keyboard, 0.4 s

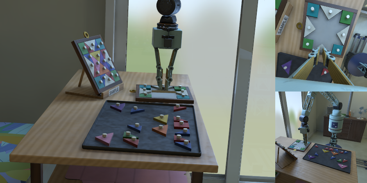R 133 456 1942, -1 100 -1, 100 1 6, 13. Camera 1293, 1 25 97, 100 -4 0

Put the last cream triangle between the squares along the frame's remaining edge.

> d5 f5 w7 e2 x5
